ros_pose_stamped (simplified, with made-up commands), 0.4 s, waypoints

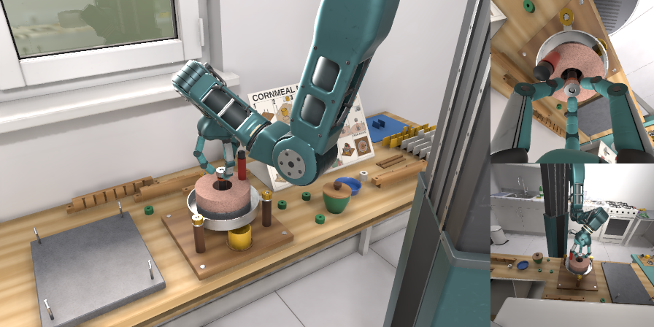R 342 -212 170, 0 0 -100, 43 91 0, 32, tips 0 -25 152, 21 12 152, -21 12 152. Base. Camera 140 552 633, 16 -85 -50, -98 -18 -2
pose: {position: {x: 0.3419, y: -0.2116, z: 0.1700}, orientation: {x: 0.218, y: 0.976, z: 0.000, w: 0.001}}
gripper: {position: 0.0322}
thumb: {thumb_x: 0.0000, thumb_y: -0.0246, thumb_z: 0.1522}
index: {index_x: 0.0213, index_y: 0.0123, index_z: 0.1523}
middle: {middle_x: -0.0207, middle_y: 0.0120, middle_z: 0.1519}
base: {forward: 0.0000, left: 0.0000, turn_left: 0.000}

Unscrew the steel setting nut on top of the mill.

pose: {position: {x: 0.3418, y: -0.2114, z: 0.1699}, orientation: {x: 0.221, y: 0.975, z: 0.000, w: 0.000}}
gripper: {position: 0.0240}
thumb: {thumb_x: 0.0000, thumb_y: -0.0206, thumb_z: 0.1522}
index: {index_x: 0.0175, index_y: 0.0094, index_z: 0.1525}
middle: {middle_x: -0.0177, middle_y: 0.0100, middle_z: 0.1519}
